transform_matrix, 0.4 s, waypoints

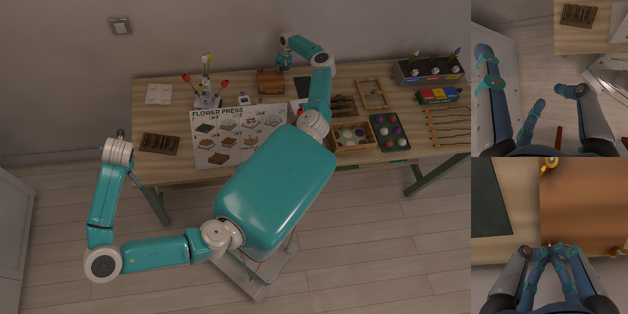R 413 -687 58, 0 0 -100, 100 -5 0, 1, tips 0 -7 121, 8 0 122, 0 8 122, -8 0 123. L 421 301 411, 33 0 -94, -1 -100 0, 24, tips 0 19 123, 94 0 110, 0 -18 123, -96 0 108. Base. Camera -118 429 1390, 26 -37 -89, -77 -64 4
right matrix: 0.048 0.999 0.004 0.413 0.999 -0.048 0.001 -0.687 0.002 0.004 -1.000 0.058; gripper: 0.001; thumb: 0.000 -0.007 0.121; index: 0.008 0.000 0.122; middle: 0.000 0.008 0.122; ring: -0.008 0.000 0.123
left matrix: 0.944 -0.011 0.331 0.421 -0.010 -1.000 -0.002 0.301 0.331 -0.002 -0.944 0.411; gripper: 0.024; thumb: 0.000 0.019 0.123; index: 0.094 0.000 0.110; middle: 0.000 -0.018 0.123; ring: -0.096 0.000 0.108
base: 0.000 0.000 0.000

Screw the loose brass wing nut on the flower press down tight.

right matrix: 0.243 0.970 -0.007 0.412 0.970 -0.243 0.004 -0.685 0.002 -0.007 -1.000 0.045; gripper: 0.000; thumb: 0.000 0.001 0.117; index: -0.006 0.000 0.114; middle: 0.000 -0.006 0.114; ring: 0.009 0.000 0.113
left matrix: 0.944 -0.010 0.329 0.423 -0.011 -1.000 0.000 0.299 0.329 -0.004 -0.944 0.411; thumb: 0.000 0.018 0.123; index: 0.097 0.000 0.108; middle: 0.000 -0.019 0.123; ring: -0.097 0.000 0.109
base: 0.000 0.000 -0.001
